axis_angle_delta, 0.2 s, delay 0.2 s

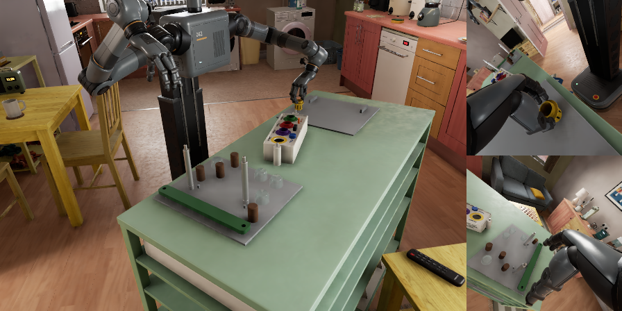R 374 -477 1227, 0 0 -100, 100 0 0, 96, tips 17 -13 122, 29 106 123, 6 107 125, -18 107 121. L 394 307 927, 0 -1 -100, 17 99 -1, 39, tips 17 -20 123, 26 -75 125, 6 -76 124, -13 -40 67. Base. Camera 1159 -1085 1512, -57 66 -49, 77 63 -5

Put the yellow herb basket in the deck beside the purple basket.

right position: 0.0 0.0 0.0
left position: 0.0 0.0 -0.1; gripper: 2.8; thumb: 0.0 -0.5 0.0; index: -0.1 1.0 0.0; middle: 0.0 0.6 0.0; ring: 0.0 0.0 0.0
base: 0.0 0.0 0.0
